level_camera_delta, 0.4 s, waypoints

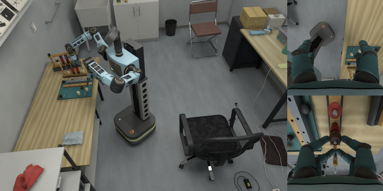R -798 1335 1721, 9 100 1, -8 0 100, 25, tips 18 -20 130, 19 21 131, -19 9 127, -19 -6 127. L -465 1135 1203, 0 100 0, -100 0 -8, 112, tips 19 66 131, 19 -66 131, -19 -66 131, -19 66 131. Base. Camera 2262, -4 74 68, 100 5 0

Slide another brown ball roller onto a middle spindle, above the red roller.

R500506500500500500485t500506498i500490497m500499500r500501500 L500500500 B500500500
